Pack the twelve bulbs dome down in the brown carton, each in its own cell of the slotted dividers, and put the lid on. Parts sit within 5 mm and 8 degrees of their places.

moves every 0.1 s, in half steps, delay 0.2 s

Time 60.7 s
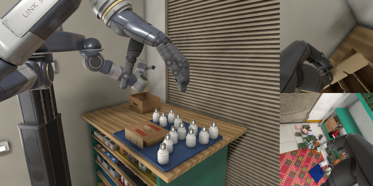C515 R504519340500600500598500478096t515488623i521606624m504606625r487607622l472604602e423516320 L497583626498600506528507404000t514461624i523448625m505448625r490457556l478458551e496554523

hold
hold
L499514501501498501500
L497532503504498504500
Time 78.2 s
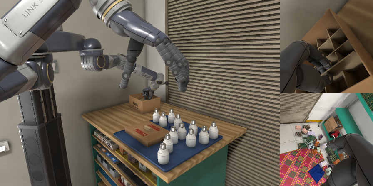C515 R504519340500600500598500478096t515488623i521606624m504606625r487607622l472604602e423516320 L512609602481598503550513415000t514460623i524448625m505447625r490457556l478458551e466526565

L497520500
hold
hold
hold
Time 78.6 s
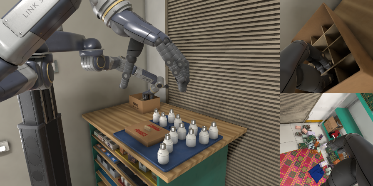C515 R504519340500600500598500478096t515488623i521606624m504606625r487607622l472604602e423516320 L512613602481598504550513415000t514460623i524448625m505447625r490457556l478458551e467529565

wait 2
L499496499i497509497m500508496
hold
L497498497
hold
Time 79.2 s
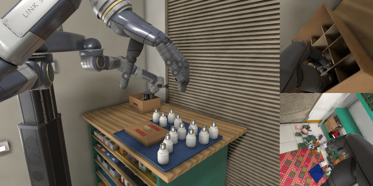C515 R504519340500600500598500478096t515488623i521606624m504606625r487607622l472604602e423516320 L512613602481598504550513414000t514460623i523448625m506447625r490457556l478458551e467529565

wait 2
Lt501489496i499506497m500505497
Lt500497499i500502499m500502499
Lt500501500i500499500m500499500
Lt500502500i500498500m500498500
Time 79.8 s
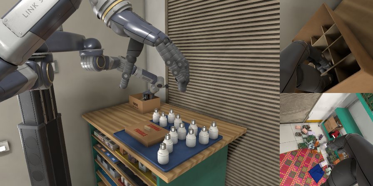C515 R504519340500600500598500478096t515488623i521606624m504606625r487607622l472604602e423516320 L512613602481598504550513415000t514461624i523448625m506447625r490457556l478458551e467529565

Lt500503500i500497500m500497500
Lt500504500i500495500m500495500
Lt501504500i500494500m500495500r500501502l500500503
Lm500496500r500502506l500501504
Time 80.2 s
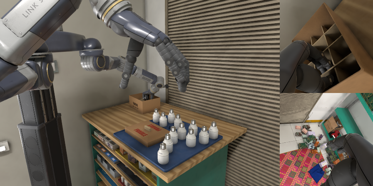C515 R504519340500600500598500478096t515488623i521606624m504606625r487607622l472604602e423516320 L512613602481598504550513415006t514465624i523444625m506443625r490457556l478458551e467529565

L497494500i501497500r500501504l501503506
L497472500r500503504l501502503
L499446499t500500501r500502504l500500502e493464507
L499422499l500500502e489448509
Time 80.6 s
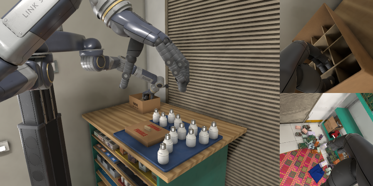C515 R504519340500600500598500478096t515488623i521606624m504606625r487607622l472604602e423516320 L512611602481598504550513415013t515467624i524439625m506439625r490459561l478460556e466527565

L499412499e486444509
L499422499r500499501
L497444500r500499501l501500501
L497472500r500499501
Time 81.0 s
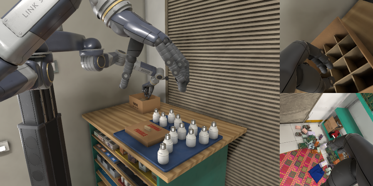C515 R504519340500600500598500478096t515488623i521606624m504606625r487607622l472604602e423516320 L512594602481598504550513415013t515467625i524439625m506439625r490461565l478460558e463516567

L499492499
Lr500500501l500501501
hold
hold
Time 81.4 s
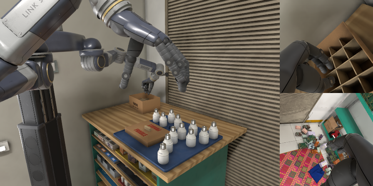C515 R504519340500600500598500478096t515488623i521606624m504606625r487607622l472604602e423516320 L512590602481598504550513415013t515467625i524439625m506439625r490460566l479461559e463514567

Lt500506501i500492502m500504497
Lt500520502i498477503m499515484
Lt500535501i496467501m499517466
Lt501535498i493466496m500512461
Lt500526496m501503470
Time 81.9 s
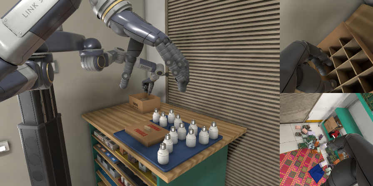C515 R504519340500600500598500478096t515488623i521606624m504606625r487607622l472604602e423516320 L512590602481598504550513415036t515487627i522416628m505455606r490460566l478461560e463514567

L497498500t500513497i495489497
hold
Lm500499497
hold
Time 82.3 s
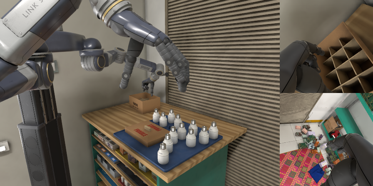C515 R504519340500600500598500478096t515488623i521606624m504606625r487607622l472604602e423516320 L512590602481598504550513415071t515512623i515394623m506458576r490460566l478461560e463514567

L497498497t500496501i500511502
L499498486500502497500t500487501i500517502
L501498474500506497500t500484501i500516501
L504498466500508497500t500487500i500512500
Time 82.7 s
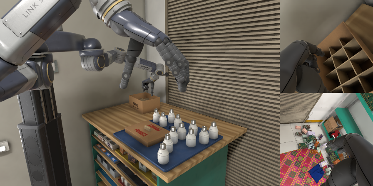C515 R504519340500600500598500478096t515488623i521606624m504606625r487607622l472604602e423516320 L512590601482598504550513414061t515507624i515405625m506457574r490460566l478461560e462514568

L505496459498510496500t500488500i500511500
L505496453498512496500t500487500i500512500e497486500
L505498453498512496500t500487500i500510500
L506498454498510496500t500491500i500505500
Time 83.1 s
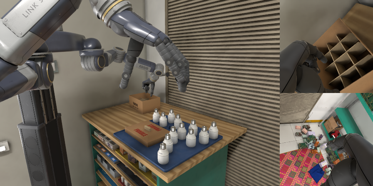C515 R504519340500600500598500478096t515488623i521606624m504606625r487607622l472604602e423516320 L513590592484599504543511411035t515489624i515421626m506457574r490460566l478461560e461512568

L506498454498510496500t500500499i500504500
L505498453498510496500t501495499i501510498m500500498r500499498l501499498
L505498453498510496500t500501500i500502500m501500500r500499500l501500500
L506496454498510496500t500493500i500506499m500500499r500500499l500500499e508494497
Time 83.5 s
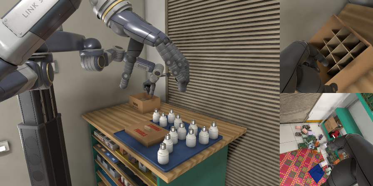C515 R504519340500600500598500478096t515488623i521606624m504606625r487607622l472604602e423516320 L515590582488599505536509407024t515482624i515429625m506457574r490460566l479461559e460512568

L506496454497512497500t499500501i499495501m500500501r500500501l500500501e508494497
L505498453497512497500e508496497
L505498453498510496500t500502500
L506498454498510496500i500499500
